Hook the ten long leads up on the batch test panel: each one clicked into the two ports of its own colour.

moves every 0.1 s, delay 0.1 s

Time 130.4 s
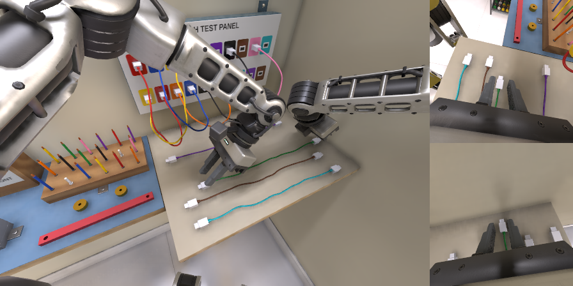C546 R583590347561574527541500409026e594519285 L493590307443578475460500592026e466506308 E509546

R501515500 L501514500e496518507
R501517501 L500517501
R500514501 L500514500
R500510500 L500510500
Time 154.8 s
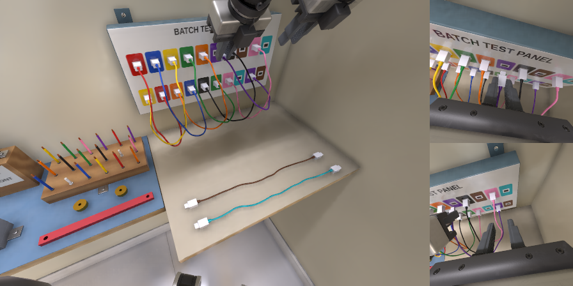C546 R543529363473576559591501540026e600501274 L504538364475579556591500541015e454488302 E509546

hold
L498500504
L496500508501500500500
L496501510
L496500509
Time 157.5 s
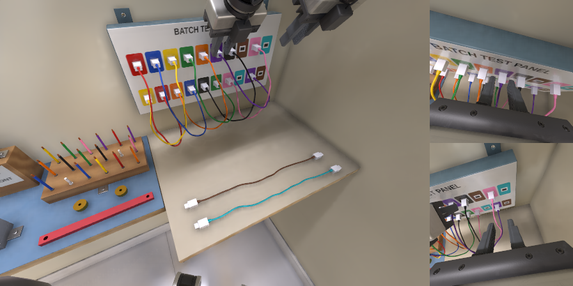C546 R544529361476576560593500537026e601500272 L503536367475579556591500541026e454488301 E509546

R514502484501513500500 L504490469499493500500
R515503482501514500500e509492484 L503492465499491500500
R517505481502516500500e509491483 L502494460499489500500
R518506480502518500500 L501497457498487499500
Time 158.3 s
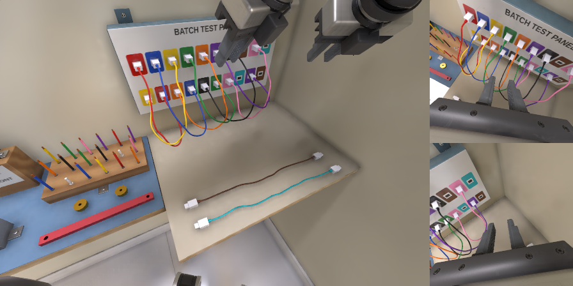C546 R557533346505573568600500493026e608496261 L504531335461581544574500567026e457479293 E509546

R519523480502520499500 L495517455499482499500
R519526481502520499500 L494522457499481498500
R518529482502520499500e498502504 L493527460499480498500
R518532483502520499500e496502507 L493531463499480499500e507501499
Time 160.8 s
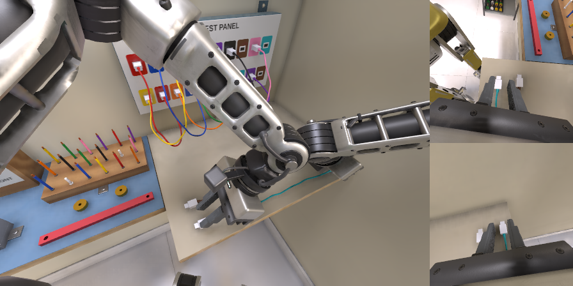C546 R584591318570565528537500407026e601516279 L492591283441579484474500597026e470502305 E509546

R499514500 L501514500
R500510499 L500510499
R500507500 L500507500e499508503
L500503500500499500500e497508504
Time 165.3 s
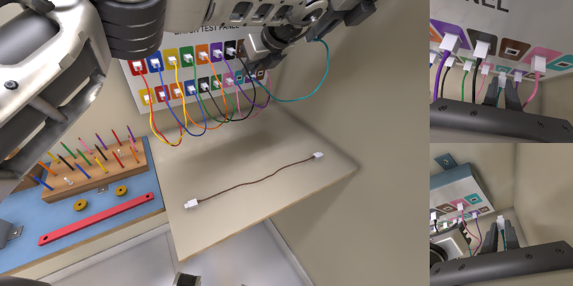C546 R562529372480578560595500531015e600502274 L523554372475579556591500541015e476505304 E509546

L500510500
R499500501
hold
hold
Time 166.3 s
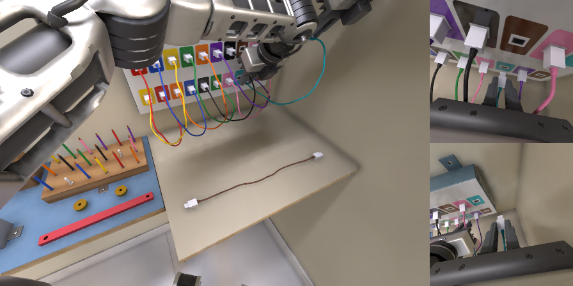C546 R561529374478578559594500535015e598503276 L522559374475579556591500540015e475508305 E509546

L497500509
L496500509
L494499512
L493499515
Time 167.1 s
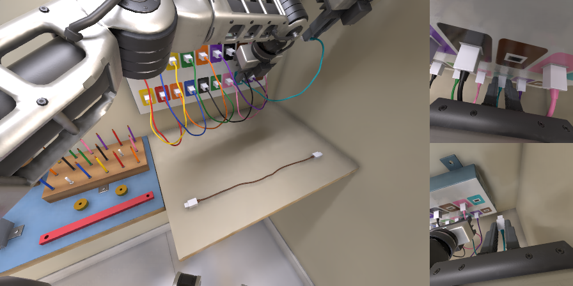C546 R561529374478578559594500535015e598503277 L521559379475580555592501540015e476511306 E509546

L494499512
L497499506
L499499500
L500499498
hold
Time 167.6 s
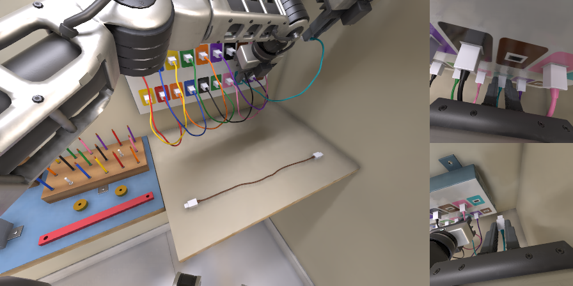C546 R561529374478578559594500535015e598503276 L521559378476579556592500540015e475510305 E509546

hold
L500499499500500500511
hold
hold
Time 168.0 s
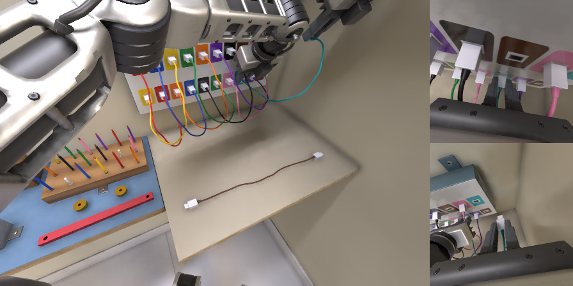C546 R561529374478578559594500535015e598503276 L521559378476579557592500540016e475510305 E509546

hold
R500500501 L500500499
R497498505499499500500 L502494496
R494496509499498500500 L504486491
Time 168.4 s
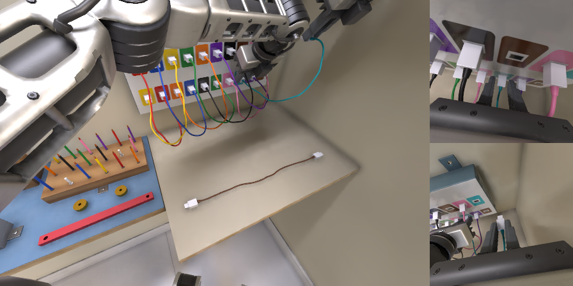C546 R561529374478578559594500535015e598503276 L521559377476579557592500540026e475509305 E509546

R491495513499498500500 L507477486
R489494514500498501500 L509471482
R486495513501497501500 L509467479
R485498511502497501500 L509466476
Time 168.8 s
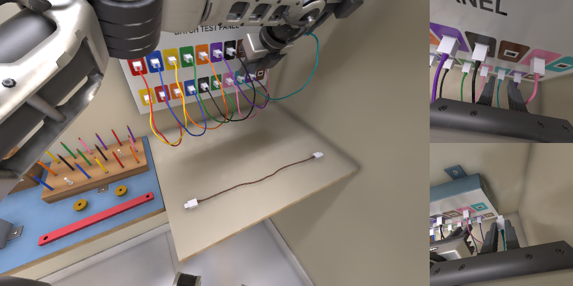C546 R557527379476578557592501538015e591503281 L523550372476579557592500540026e475504303 E509546

R483501508503498502500 L507467474501501501500
R482504502504499502500 L504468473
R481510493507501502500 L497472473501501500500
R482516487509501502500e523500486 L491477474501502499500
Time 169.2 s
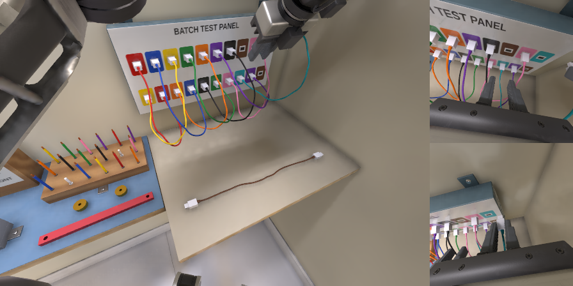C546 R550528382472576559591502541015e588505284 L526536361476578558592500539026e474494299 E509546

R484517490508500502500 L486484478
R488516498505500502500 L485491483
R492515505503500502500 L487496490
R496511507502499501500 L490499494
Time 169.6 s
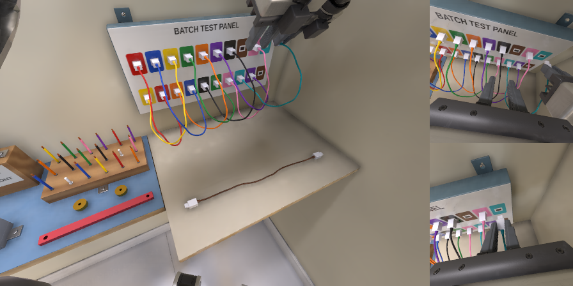C546 R543534379471568567592500540015e595505280 L521528352478577560593499537026e465486297 E509546

R498505504 L494500497
hold
hold
L500500500
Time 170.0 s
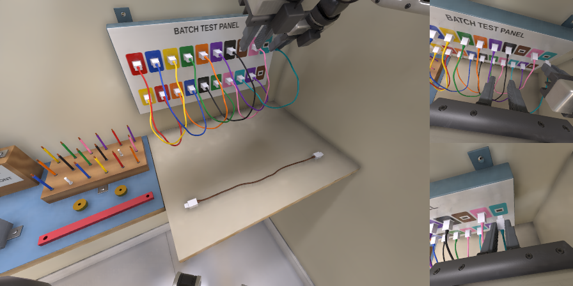C546 R542537381470566568591500541015e594507281 L518528350478577559593499537026e462484297 E509546

R500500501
R498500505
R496500508
R496500509
R496500508
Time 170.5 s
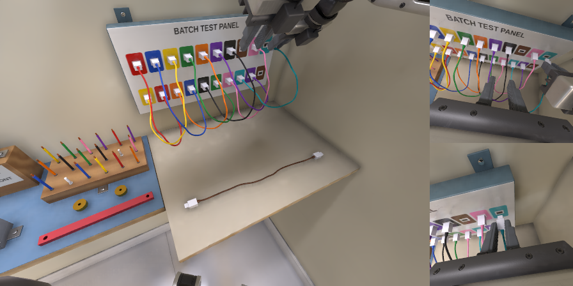C546 R541537383470566568591500541015e593508282 L518528350478577559593499537026e462484297 E509546

R496500510
R494499512
R493499514
R493500516
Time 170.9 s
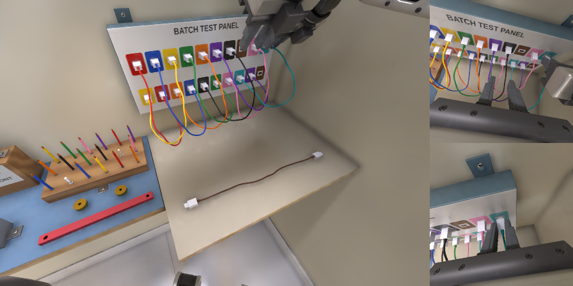C546 R540537386470568567591500541015e588509286 L518528350477577559593499537026e461484297 E509546

R494500513
R493500513 L498502503
hold
R494500512
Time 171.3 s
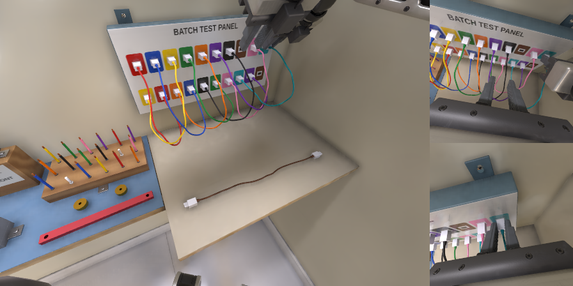C546 R539537388470569566591500541015e586509288 L518527350477577560593499537026e461484298 E509546

R496500506
R499500500
R500500498 L500501502
hold
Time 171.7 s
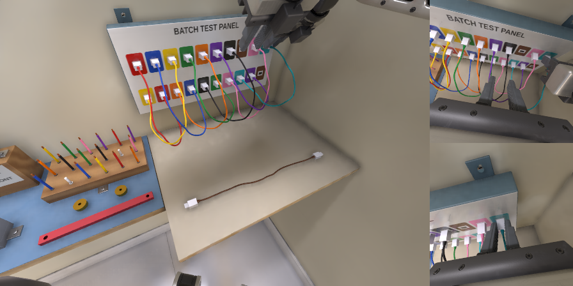C546 R540537386470567568591500540015e588509285 L518528350478577559593499537026e461484297 E509546

hold
hold
R499499499500500500511
hold
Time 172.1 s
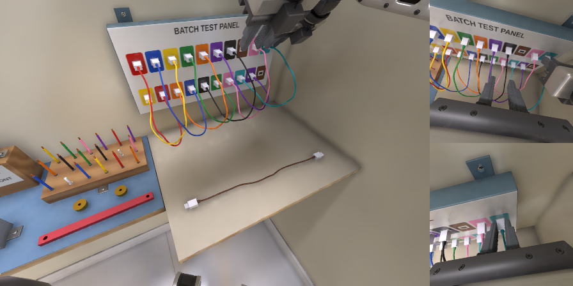C546 R540537386470566569591500540015e589509285 L518528350478577559593499537026e462484297 E509546

hold
hold
R501499499 L500500499
R503495495 L499500495500498500500
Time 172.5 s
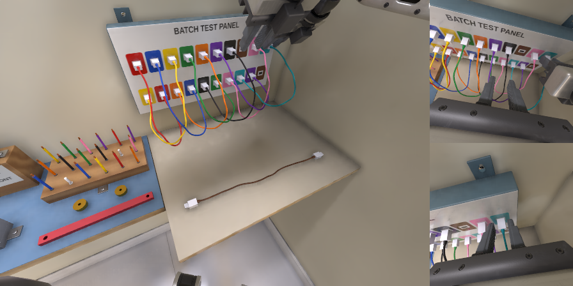C546 R540537386470566569591500540026e589509285 L518528350478577559593499537026e462484297 E509546

R506490489e509490491 L497499490499495500500
R511488482500504500500 L496499484499492499500
R514488476499507500500 L495499480499489499500
R517490472498511500500 L493500477498487499500
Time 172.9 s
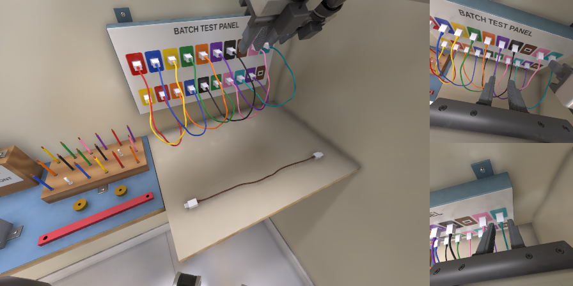C546 R543533380473566570593500537026e593505281 L517528345473578556589498545026e462483296 E509546

R520492469498513500500 L492501475498486499500
R522495466498515499500 L491503473498484499500e503493493
R524498464498517499500 L491504471498483499500e505490490
R525501464497519500500 L490507471498482499500e504489488
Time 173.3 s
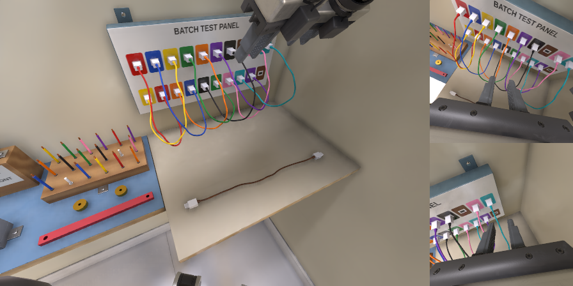C546 R551530366487568572598499518026e601499271 L513529334463580547577499564026e463481293 E509546

R524505465497519501500 L489510472498482499500e504489487
R523509467497519501500 L488513472497481499500e504491487
R522513468498519500500 L488515473498481499500e503495493
R521519471498519500500 L487519476498481500500e501500499
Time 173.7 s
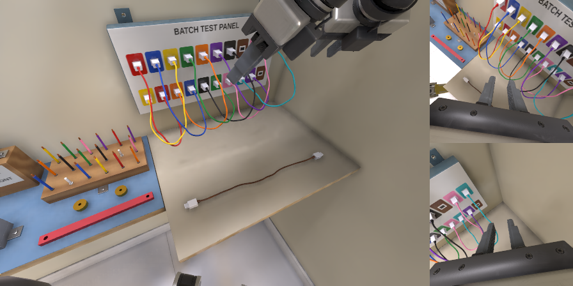C546 R562533351507571570599501490026e607495261 L508533322453582533557500582026e465476288 E509546

R519524474498518501500 L486524477498481500500
R517529477497518501500 L486528478499481501500
R515532480497519501500 L485530479500480502500
R513536484498519500500e496502509 L485533480500481502500
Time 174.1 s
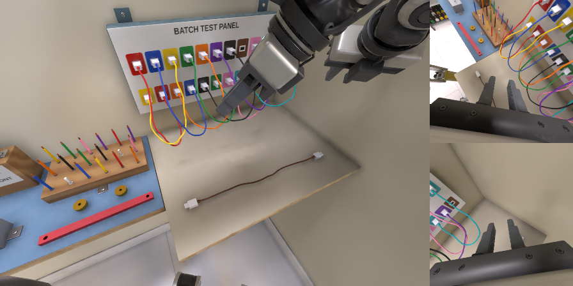C546 R569543340525573564593501463026e610496258 L502544312445582517532501595026e465477289 E509546

R511538486499519500500e493503513 L485536481500481502500
R509539488499519501500e491507518 L485538482500482502500
R508540490498520501500e490510521 L485538484500482502500e500515514
R507540492498520501500e488512523 L485538485500483503500
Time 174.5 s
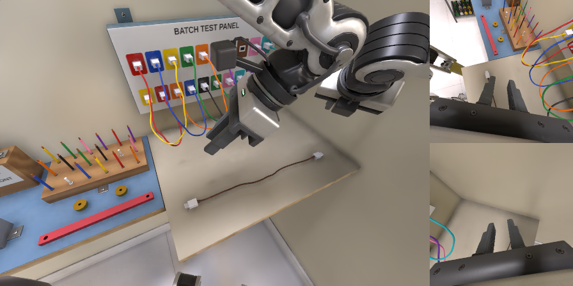C546 R574560334541574553579501439026e608498263 L496559304440580501504501600026e466481292 E509546

R505539494499519501500e487514524 L485538486500484503500
R504537495499519501500e486515524 L487538487500485503500e503519515
R503536495499518501500e485517523 L488537488500486503500e498527520
R501533497499517501500e486517520 L489534490500487503500e497527518
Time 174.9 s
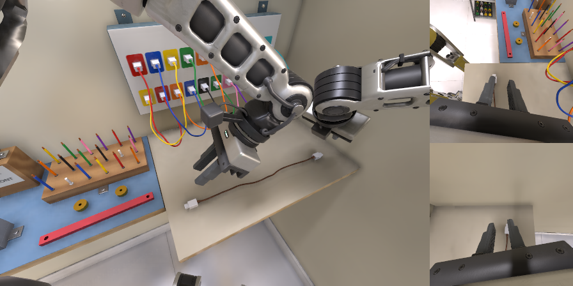C546 R576577332553576538558500419026e602504273 L490576298437577487480501598026e467489298 E509546

R501529498500515501500e487517517 L491530491500488502500e497525515
R501523498500512500500 L494525493500491502500e497521512
R500518498499509500500 L495519496500493501500e496518510
R500510499500505501500 L497510498e496511506
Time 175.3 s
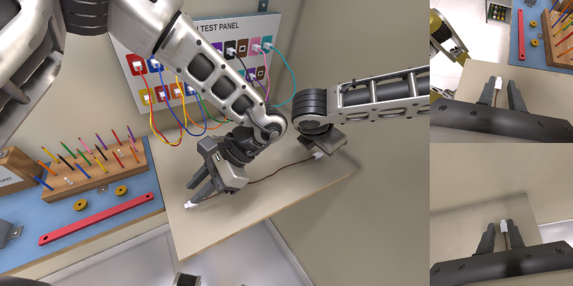C546 R577588331559576526540500408026e597511281 L486588294437574477465500594026e466499305 E509546

L499503500500499500500
R500500500500500500500
hold
L500500500
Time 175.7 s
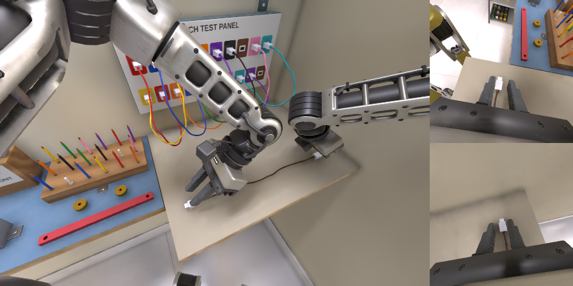C546 R577590331560577524537500407026e596512282 L485590294438574475463500593026e465502307 E509546

R500501500 L500501500
R500507500 L501507500
R500514500e501512503 L501514500500499500500e501514506
R500516500e503517503 L501517500e499519508
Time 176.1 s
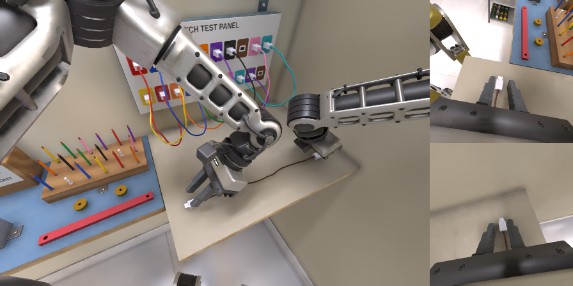C546 R576592331560577524537500407026e596513282 L486592294438574475463500593026e465503307 E509546

R500515500e503516502 L501515500e499517506
R500511500 L500510500e500511503
R500506500 L500506500
hold
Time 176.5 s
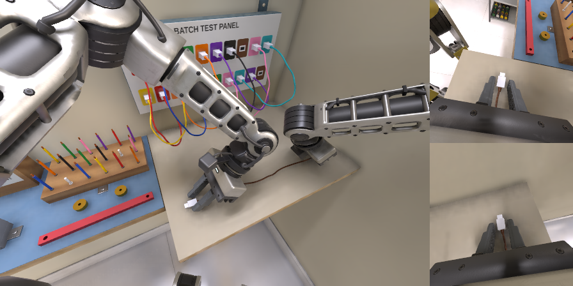C546 R577597331560577524537500407026e596519283 L486597294438574475462500593026e465509309 E509546

hold
R500500500500500500474 L500501500500500500474
hold
hold
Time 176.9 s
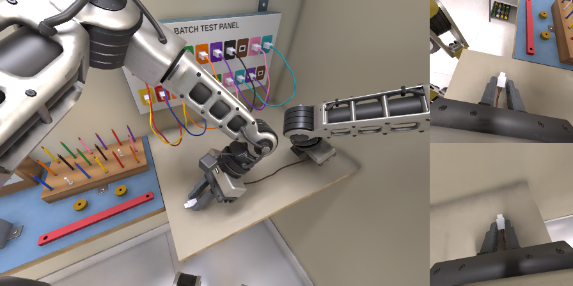C546 R576597331560577524537500407015e596520283 L486597294438574475462500593015e465510310 E509546

hold
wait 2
R500494500 L500494500
R500486499500499500500 L501486500
R500478499500495500500 L502478502500502499500
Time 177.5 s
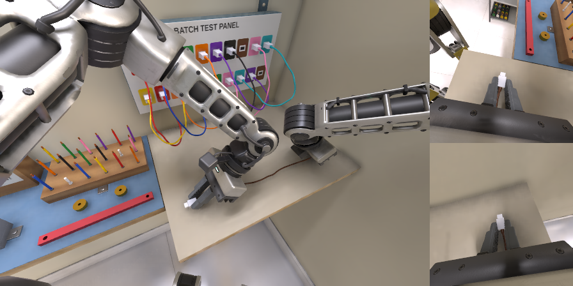C546 R576596331560577524538500407015e596519283 L486596294438574475462500593015e465509309 E509546

R499474499500492500500 L504474504500505499500
R499469500500488500500 L506469506501507498500
R498466501500485500500e512478483 L508465508501509498500
R497463502500483499500e512477481 L509462510501511497500
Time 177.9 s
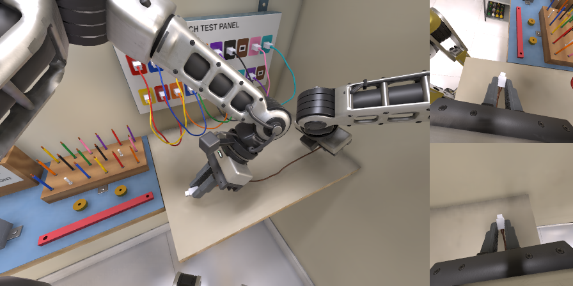C546 R576584330555577533551500414015e600513278 L488584296438576481470500595015e463502307 E509546

R495461503500482499500e513479479 L510461511502512497500
R494459505500481499500e513482478 L512459513502514497500
R494458506500481499500e512484478 L513458514502516497500
R494459508500481500500e511486478 L513459514502517497500
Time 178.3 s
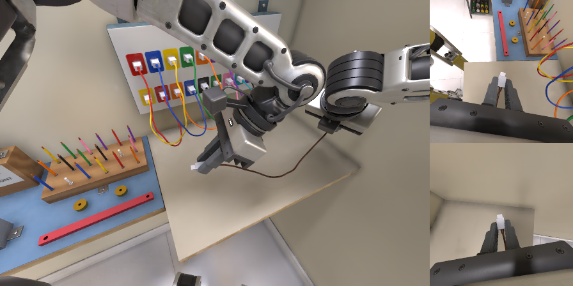C546 R574567332546576547572499431015e606504270 L493567301439579494489499599015e461493303 E509546

R493460510500481500500e510489479 L514459515502517497500e500477483
R492461513501480500500e508492482 L514460516502517497500e502475479
R492463515501480500500e507494486 L514461516501518497500e501475478
R492464519500480500500e504495490 L513464518501518497500e500479480
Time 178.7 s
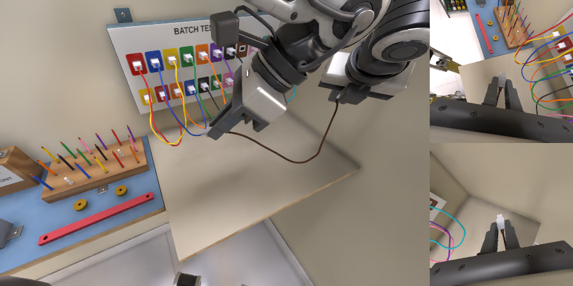C546 R571549337530575558589500454015e610499261 L499549308444582512514496599015e461483296 E509546

R491467523500480500500 L513466520501518497500e499485485
R490471528500480500500 L512469521500517499500e502488486
R488474531500480500500 L512472523500516500500e505491488
R486479535500480500500 L512477524500514501500e507497494
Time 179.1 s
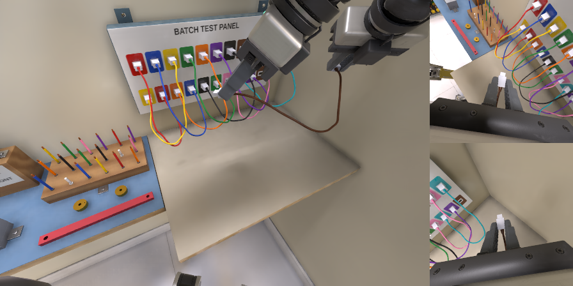C546 R567536347512576564598500482015e610498259 L504535316451584525539495592015e461476289 E509546

R485484537500480500500 L511481525499513502500
R485489539500480500500 L510487526499513503500
R485493539500481500500 L509491527500513503500
R484498537501482499500 L508494526500513503500
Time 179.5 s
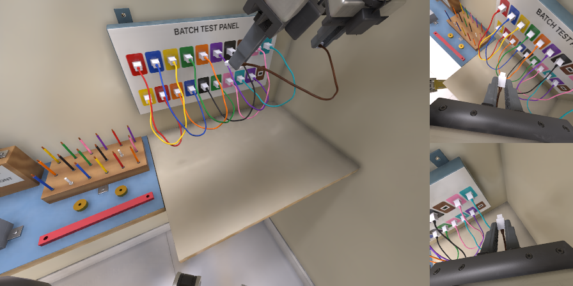C546 R561530363492576564599500511015e605499267 L509527327455583534557497582015e465476288 E509546

R484504535501483499500 L507497526500513503500
R486512532500485500500 L506500525501513502500
R488519528500488500500 L506501525501513502500
R489527521501492499500e486515516 L505502524501512502500
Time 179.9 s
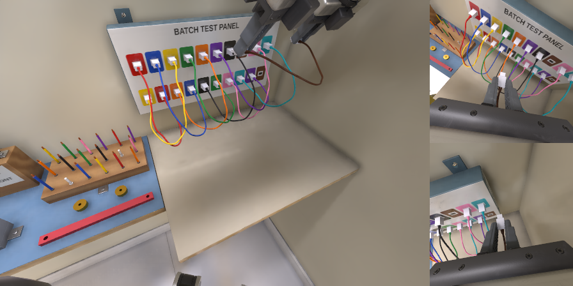C546 R554533378478576560594500534015e596504279 L512526338459581542571499570015e467479290 E509546

R489534514501495499500e492514510 L505504523501511501500
R489537507 L504504521501511501500
R487537501 L503504519501510501500
R484533496 L502504517501509501500
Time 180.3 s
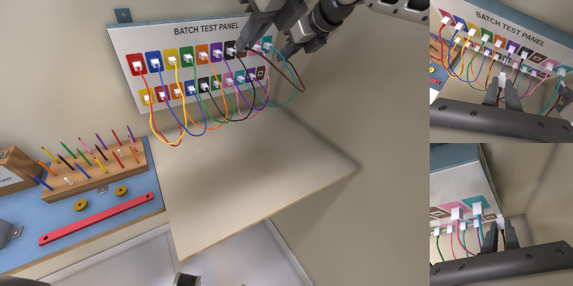C546 R549547383474576560592499540015e592511284 L514528347465579550582501557015e467482293 E509546

R483527493 L502503515501508500500
R486520494 L502503512501506500500
R490514495 L501503508501504500500
R494507497 L500502504
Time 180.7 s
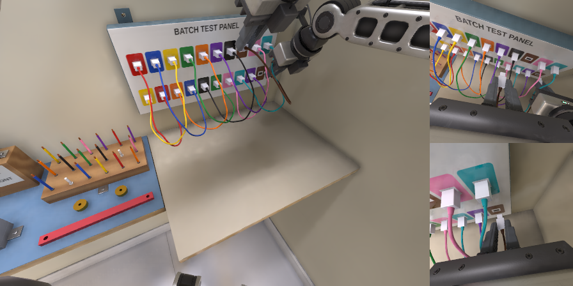C546 R543558381475576560592499540015e592515285 L515529353470579554588500548015e466484295 E509546

L500500501500501500500
hold
hold
hold
R498500505
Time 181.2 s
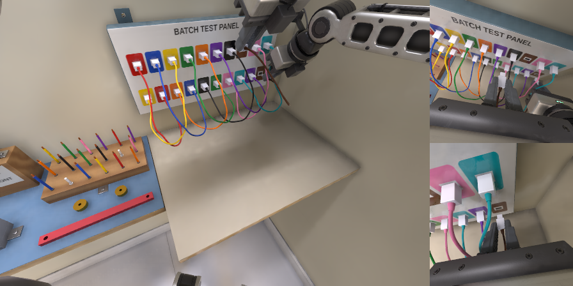C546 R542559380474576560592499540015e592516285 L515529354471578555588500547015e465484295 E509546

R496500509
R495500510
R496499509e490499505
R496499510e488499506 L500500500
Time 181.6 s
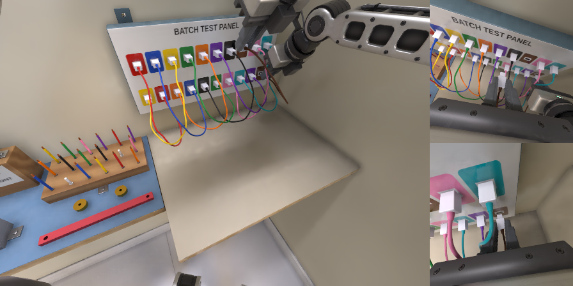C546 R541559383475576560592499540015e589516287 L515529354471578555588500547015e465484295 E509546

R495499512
R494499514
R493499516502500501500
R493500516
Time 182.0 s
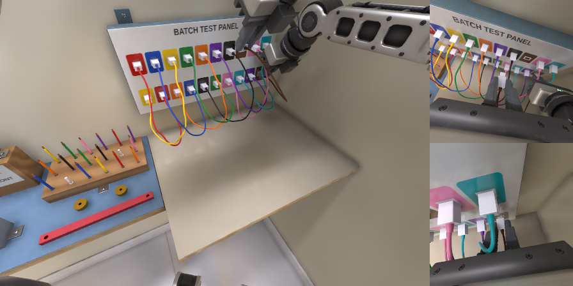C546 R540559386475578558591499540015e584517290 L515529354470578555588500547015e465484296 E509546

R493499513
L498502504
R494499512
R497499505 L498502503
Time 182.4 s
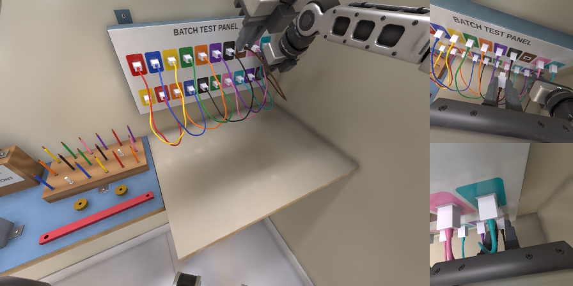C546 R539559387475578557591500540015e583517291 L515529354470578555588500547015e465484296 E509546

R499500499
R500499498 L500501502
R500499498 L501500500
hold
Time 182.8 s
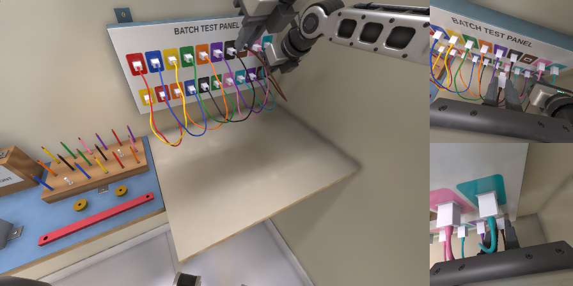C546 R540559386475576560592499540015e586516288 L515529354471578555588500547015e465484295 E509546

hold
R499499498500500500511
R500499498
hold
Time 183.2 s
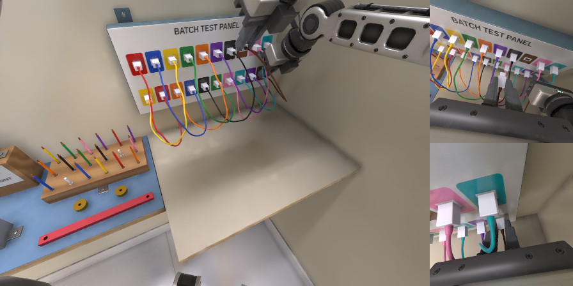C546 R540559386475576560592499540020e586517288 L515529354471578555588500547015e465484295 E509546

R501500500
R500499500 L499500501
R502493496 L497501504501500501500
R504486491 L495502509503500503500
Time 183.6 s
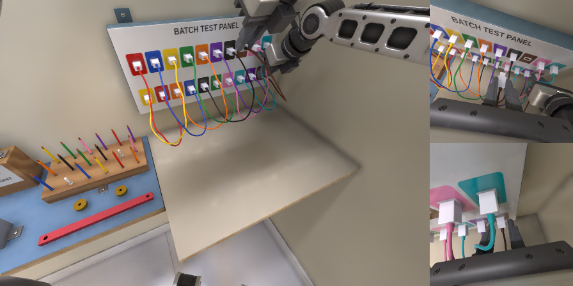C546 R540559386475576560592499540026e587516288 L515529354471578555588500547015e465484295 E509546

R506478486 L495504513504501504500
R508472482e515482486 L496504516504501504500
R510467479e516480484 L497505517504501504500
R512464478499499500500e516482483 L500505518504502503500
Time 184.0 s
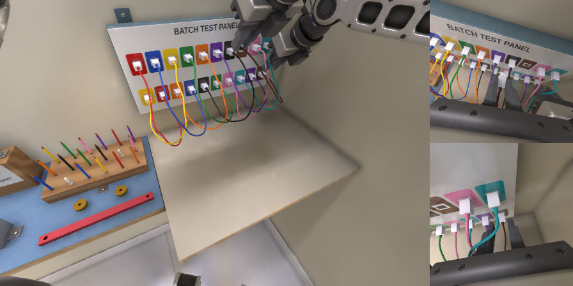C546 R542550380475576560592499540026e592511284 L513531359467574559589502546015e466485296 E509546

R516459478e516484482 L505504517503502501500
R519458478499499500500e515485482 L511504515501502500500
R519467483499500500500e511488485 L520503511499503497500
R517478490499501499500 L525502508497504495500
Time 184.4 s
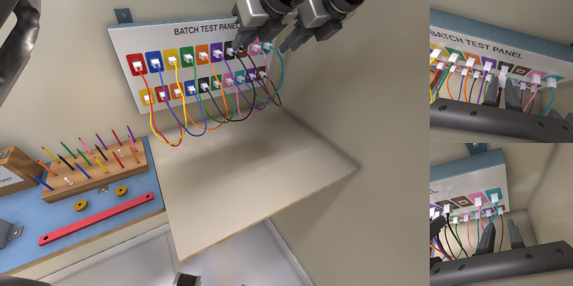C546 R549533370474576559591499541026e599504276 L515533367467571562590503544015e470490298 E509546

R517489497499502499500 L518505508498504496500
R518495502 L508510509499503498500
R517501505499501499500 L503511511500501500500
R514504505 L501509510500499501500
